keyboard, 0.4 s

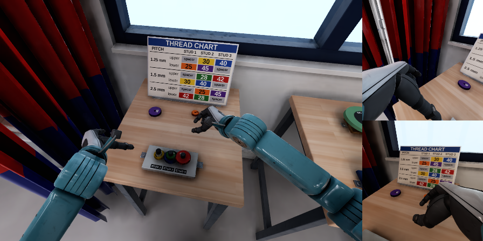R 53 479 381, -63 76 14, 22 0 98, 16, tips 15 25 124, 15 68 126, 7 43 74. L -207 449 302, 33 75 58, 87 0 -49, 72, tips 15 12 123, 16 -106 124, 6 -43 75. Base. Head -4 50. Camera 1332, 0 77 64, 100 0 0

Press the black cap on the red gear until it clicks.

esc
